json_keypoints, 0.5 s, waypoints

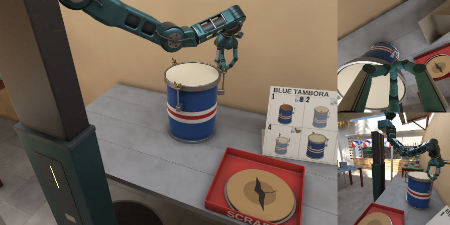R 550 -318 326, 0 0 -100, -81 -59 0, 2, tips 0 -3 146, 10 6 150, -10 6 151. Base. Camera -540 -638 831, 73 41 -55, 46 -88 -4
{"arm": {"points": [550.4, -318.9, 445.9, 559.1, -312.1, 325.9, 541.8, -324.8, 325.9], "thumb": [0.0, -3.4, 146.2], "index": [10.3, 5.9, 150.3], "middle": [-10.3, 6.0, 150.8]}, "base": [0.0, 0.0, 0.000]}

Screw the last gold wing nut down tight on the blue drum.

{"arm": {"points": [552.7, -319.7, 443.9, 570.4, -313.7, 324.0, 535.9, -324.9, 323.8], "thumb": [0.0, -15.6, 152.7], "index": [14.3, 8.0, 153.4], "middle": [-14.4, 8.0, 152.9]}}
